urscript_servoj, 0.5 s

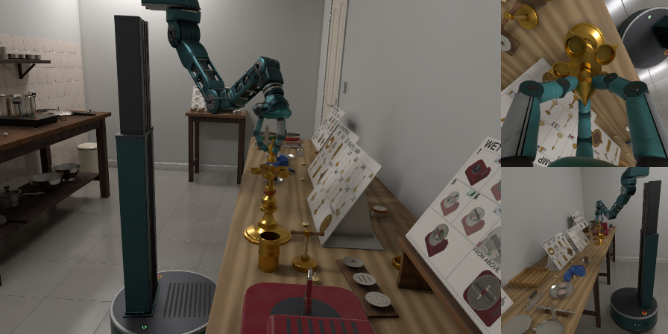R joints 55 41 84 -12 -86 -165, 378 -466 293, 0 0 -100, -29 96 0, 22, tips 0 -19 151, 17 10 151, -17 10 151. Torso joints 803. Base. Camera 194 -1569 535, 10 96 -26, 99 -10 4
servoj([0.9598, 0.7149, 1.4627, -0.2047, -1.5037, -2.8851])
rq_move(216)
set_thumb([0.000, -0.019, 0.151])
set_index([0.017, 0.010, 0.151])
set_middle([-0.017, 0.010, 0.151])
set_torso([0.803])
set_base([0.000, 0.000, 0.0000])

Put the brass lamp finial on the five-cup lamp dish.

servoj([0.9614, 0.7024, 1.4613, -0.2041, -1.4885, -2.8837])
rq_move(242)
set_thumb([0.000, -0.002, 0.143])
set_index([-0.005, -0.005, 0.137])
set_middle([0.004, -0.001, 0.139])
set_base([0.000, 0.000, 0.0002])
